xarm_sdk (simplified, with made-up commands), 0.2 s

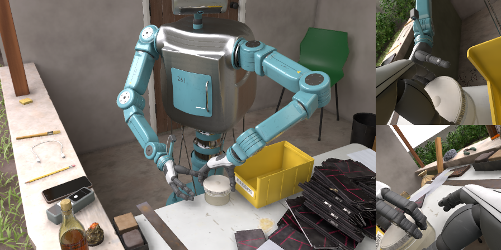R 473 237 44, -26 93 -26, 96 26 -2, 96, tips 15 -12 123, 21 106 124, 4 106 125. L 446 308 59, 1 0 -100, -15 99 0, 88, tips 16 4 125, 21 -98 125, 4 -99 125. Camera 1339 801 816, -73 -50 -46, -56 83 -1
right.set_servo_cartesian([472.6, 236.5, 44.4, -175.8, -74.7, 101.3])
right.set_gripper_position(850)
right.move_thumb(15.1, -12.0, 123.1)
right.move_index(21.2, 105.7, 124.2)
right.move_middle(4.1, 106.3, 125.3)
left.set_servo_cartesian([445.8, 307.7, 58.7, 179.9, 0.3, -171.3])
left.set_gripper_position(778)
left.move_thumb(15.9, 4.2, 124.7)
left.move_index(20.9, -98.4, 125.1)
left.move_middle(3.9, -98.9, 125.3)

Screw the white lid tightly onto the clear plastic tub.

right.set_servo_cartesian([475.4, 242.2, 40.3, -179.2, -79.4, 105.1])
right.move_thumb(15.0, -12.0, 123.1)
left.set_servo_cartesian([444.6, 306.6, 53.0, 180.0, 0.0, -199.1])
left.set_gripper_position(646)
left.move_thumb(14.9, -16.8, 126.7)
left.move_index(20.7, -83.3, 127.1)
left.move_middle(4.0, -95.0, 125.7)
